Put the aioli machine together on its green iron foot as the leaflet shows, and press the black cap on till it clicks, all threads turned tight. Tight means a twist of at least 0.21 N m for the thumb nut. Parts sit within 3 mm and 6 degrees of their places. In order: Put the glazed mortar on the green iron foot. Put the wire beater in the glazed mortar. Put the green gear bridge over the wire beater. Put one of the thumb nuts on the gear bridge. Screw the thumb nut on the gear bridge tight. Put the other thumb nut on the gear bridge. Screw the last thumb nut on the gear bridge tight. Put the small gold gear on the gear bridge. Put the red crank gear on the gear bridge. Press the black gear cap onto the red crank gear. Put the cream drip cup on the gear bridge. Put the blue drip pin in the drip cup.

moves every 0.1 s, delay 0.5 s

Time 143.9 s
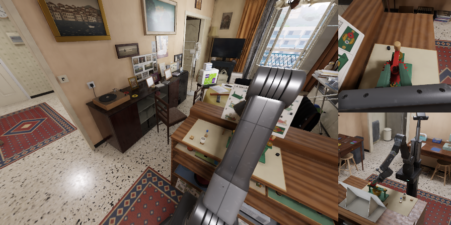C535 R643633372566571474464499407019e568533323

R499506499
R499506499
R499506499
R500505499
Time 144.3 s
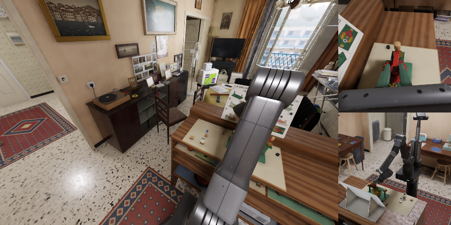C535 R643635372566571474464500407019e569533324

R500505499
R499503499
hold
hold
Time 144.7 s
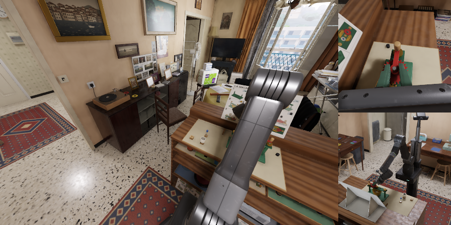C535 R643637372566571474464500407019e570534325

R500501499500500500511
hold
hold
hold
hold
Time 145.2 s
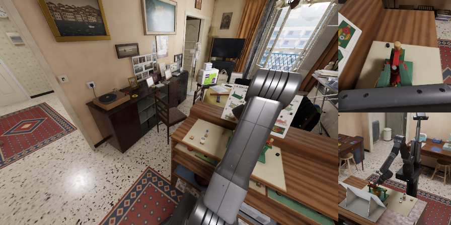C535 R643638372566571474464500407019e570535326

R499501499
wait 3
R496491501
R493480502
R493467502
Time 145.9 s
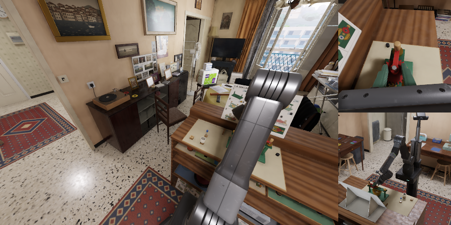C535 R643639372566571474464499407030e570535326

R496461501501500499504
R503467499501496495500
R510479497500491491500
R515490496499488489500
R518497495499487488500
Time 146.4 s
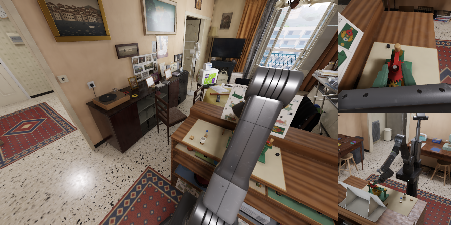C535 R641633373566571474464499407030e568533324

R519500495499485489500
R518501496499484490500
R517503496499484491500
R517504496498483492500
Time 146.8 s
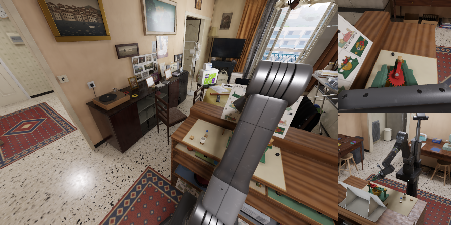C535 R644620373574565481473503404034e563528318

R517504496498483494500
R517505496498483495500
R517506496497482496500
R516507496496482498500
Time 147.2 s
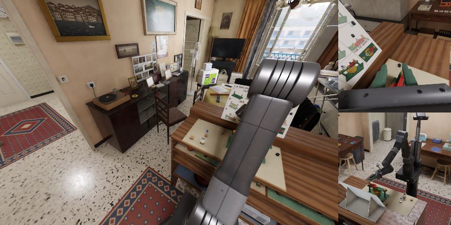C535 R652620371586552498495503400034e563527315

R516507496496482499500
R515508495496482500500
R515510495498483503500
R516511495499484506500
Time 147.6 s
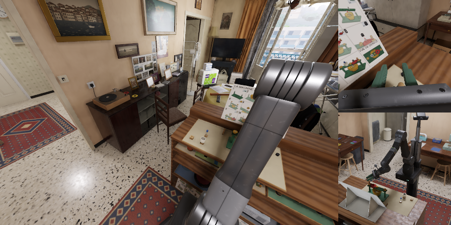C535 R660622370588545518521499402034e565526312

R516512494501486509500
R514512494503487510500
R513513494500486509500
R512513494496485507500
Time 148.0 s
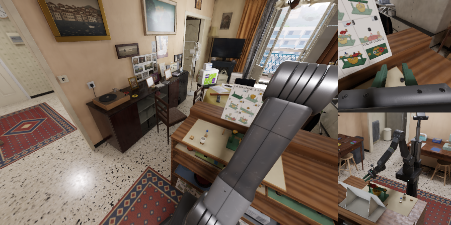C535 R667625368580546539546494412034e570527309

R510514494492485506500
R509515494491485504500
R505524496492489503500
R502533498494493502500
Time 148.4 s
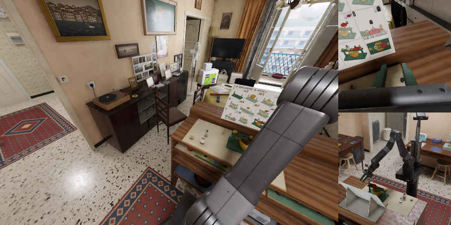C535 R674630366563555555564503423034e578529305

R500540499497496501500
R499541499
R498534499
R498523500
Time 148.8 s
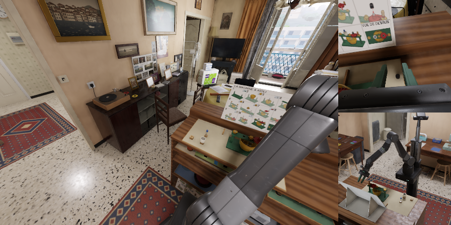C535 R678635364547564560578501437034e586534305

R498511499
hold
hold
R499501500
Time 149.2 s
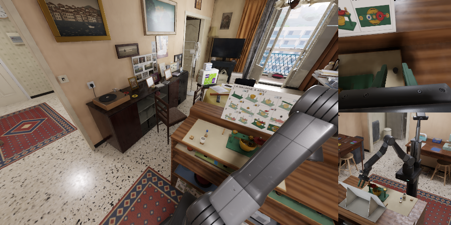C535 R679653364541569560582500443034e595541308

R499502501
R501507503
R502513505
R503517507
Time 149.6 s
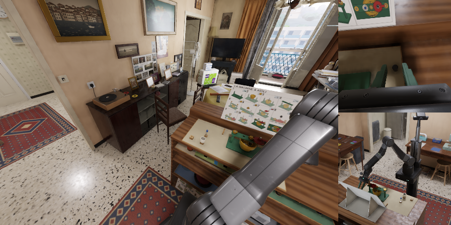C535 R679657363542569560582500443034e598544309

R504517507
R503516506500500500500
R502513505
R501508503
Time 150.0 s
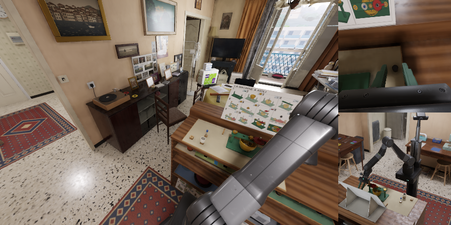C535 R680659364542569560582500443034e599545310

hold
hold
R498500500500500500476
hold
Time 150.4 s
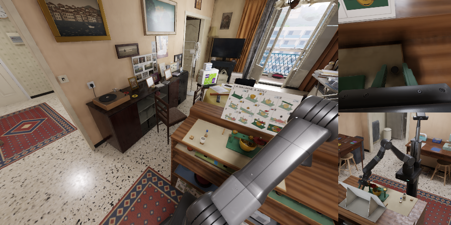C535 R681666367541569560582500443034e603551312

hold
R499500499
hold
hold
hold
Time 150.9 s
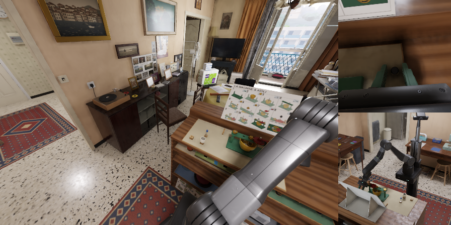C535 R682668368541569560582500443034e604552313

hold
hold
R499500500500500500492
hold
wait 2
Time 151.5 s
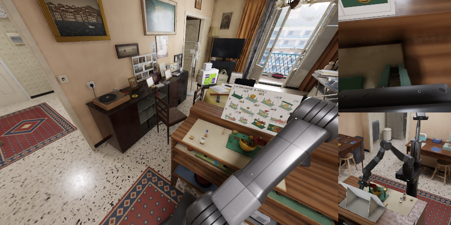C535 R682668368541569560582500443017e604552313

hold
hold
R497500500
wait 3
R498491500500498500500
R497479500500495500500
R493466501500491500500
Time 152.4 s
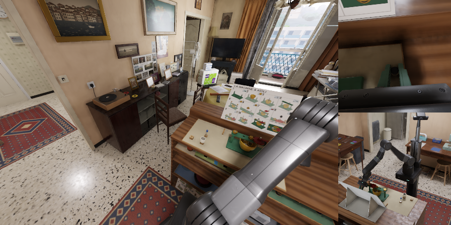C535 R682668368541569560582500443017e604552313

R488457502500487500500
R482452503500484500500
R477450504500483500500
R472451505500483500500
